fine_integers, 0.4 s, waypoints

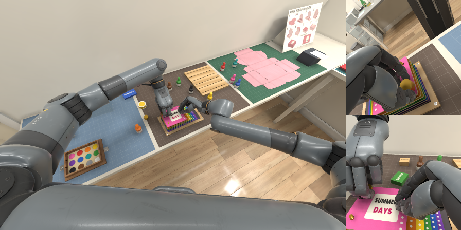R 523 -12 86, -11 61 -78, 94 32 12, 0, tips 16 41 123, 24 52 125, 6 49 123, -13 41 61. L 512 79 81, -3 -2 -100, 82 57 -4, 17, tips 21 -30 123, 25 -66 125, 6 -60 124, -13 -41 58. Base. Head 4 56. Camera 121 4 639, 56 4 -83, 7 -100 0
52257,-1178,8570,-14680,-21394,-6462,0,1644,4062,12336,2391,5187,12450,560,4886,12282,-1332,4134,6145,51225,7935,8058,-14383,-27671,489,1690,2083,-2959,12331,2522,-6577,12460,560,-6022,12354,-1337,-4118,5810,0,0,0,679,9767

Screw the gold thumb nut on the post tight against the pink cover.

52242,-1264,8219,-14728,-21378,-6389,0,1747,4452,12202,2388,4970,12391,560,5013,12330,-1330,4178,6086,51165,8033,8328,-13135,-28366,410,2294,2115,-2643,12363,2529,-6853,12480,560,-6401,12390,-1337,-4016,5912,-1,1,7,673,9763
